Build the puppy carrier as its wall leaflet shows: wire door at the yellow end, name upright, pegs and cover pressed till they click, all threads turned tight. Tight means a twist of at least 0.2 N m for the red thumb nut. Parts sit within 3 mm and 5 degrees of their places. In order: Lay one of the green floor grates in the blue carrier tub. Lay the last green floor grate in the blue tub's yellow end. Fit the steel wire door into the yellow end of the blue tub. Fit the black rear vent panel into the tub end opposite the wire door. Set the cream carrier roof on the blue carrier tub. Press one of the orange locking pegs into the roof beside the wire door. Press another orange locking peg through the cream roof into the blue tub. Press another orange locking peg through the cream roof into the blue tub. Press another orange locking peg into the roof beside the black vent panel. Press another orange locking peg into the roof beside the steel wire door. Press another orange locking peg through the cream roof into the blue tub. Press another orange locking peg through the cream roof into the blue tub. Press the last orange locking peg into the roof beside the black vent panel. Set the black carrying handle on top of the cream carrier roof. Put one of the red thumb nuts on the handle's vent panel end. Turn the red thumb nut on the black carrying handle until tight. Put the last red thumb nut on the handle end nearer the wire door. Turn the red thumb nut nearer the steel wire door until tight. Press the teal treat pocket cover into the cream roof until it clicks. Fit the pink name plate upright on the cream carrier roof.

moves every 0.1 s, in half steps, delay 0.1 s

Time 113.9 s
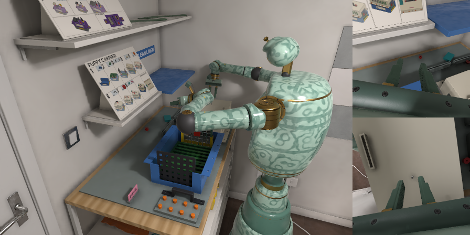C527 R563665651491597476407500536029e635617637 L500637562435546561575526560032e510610461

L579548586461544478500
L582548584460544480500
L582548582462542481500
L582548582462542479500
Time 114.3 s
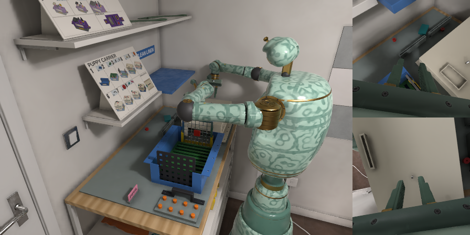C527 R563665651491597476407500536029e635617637 L515647578460569561592527529032e511607474

L582548582462544479500
L581546580462544481500
L580546575462542481500
L574542569464538481500
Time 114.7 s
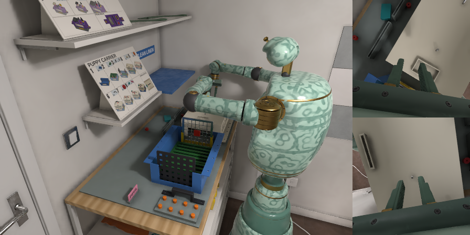C527 R563665651491597476407500536029e635617637 L535658598493590543598514487032e522607504

L566536561469536485500
L549526546476528489500
L532518526486516492500
L516508511493506496500
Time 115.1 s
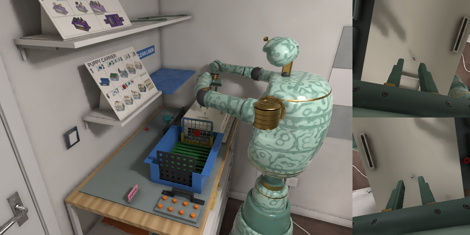C527 R563665651491597476407500536029e635617637 L546664609509596525594500465032e537611522

L502502501498502499500
hold
hold
R501516498 L502514499502500501500
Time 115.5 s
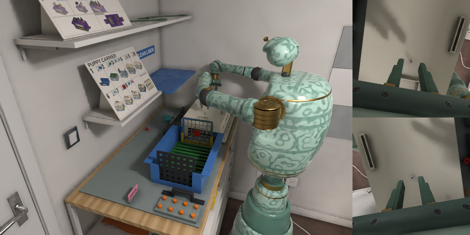C527 R563665651491597476407500536029e635617637 L547665609510597524593500464032e538611523

R499532498 L503528497
R499542498 L501538496502500501500
R499546498502498501500 L501538498
R501540498 L502534499
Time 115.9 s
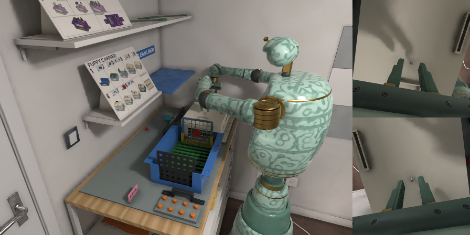C527 R562674650491597476406500535029e635621636 L547672608509596525593500464032e538616522

R501528498 L502524501
R501514498 L501514498
hold
R502498501
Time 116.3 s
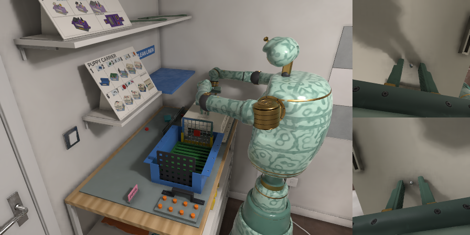C527 R562678650491597476406500535029e635623635 L547676608509596525593500464032e538618522

R502498501500500500471 L500498500500500500468
hold
hold
hold
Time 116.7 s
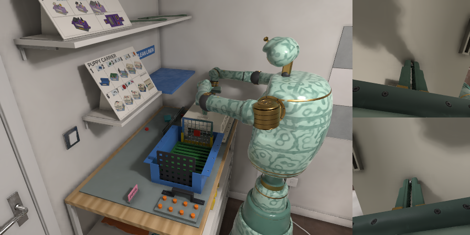C527 R563677650491597476406500535005e635623635 L547676608509596525593500464006e538618522

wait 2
R501482498 L501480498
R501462498 L501462498
R501440498 L502440501
R503426497 L502428499
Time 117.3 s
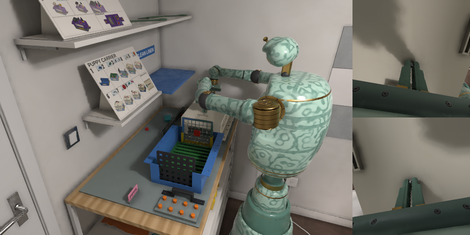C527 R563671650491597476406500535005e635620636 L547669609509596525593500464006e538614522

R501410498 L502410499e496446499
R501402498 L502400499e500440500
R501400498 L501398498e504442501
R501400496 L501400498e508446502
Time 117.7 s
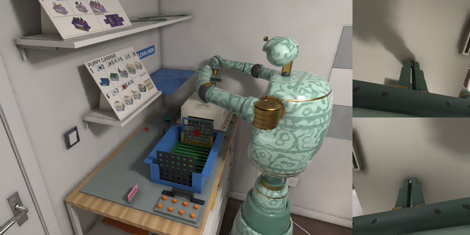C527 R563651650491597476406500535005e634609637 L547649608509597524593500464006e538602522

R501402496 L500400500e513450504
R500406494 L501404496e512448501
R492422477 L494422477e491454481
R484446454 L486446456
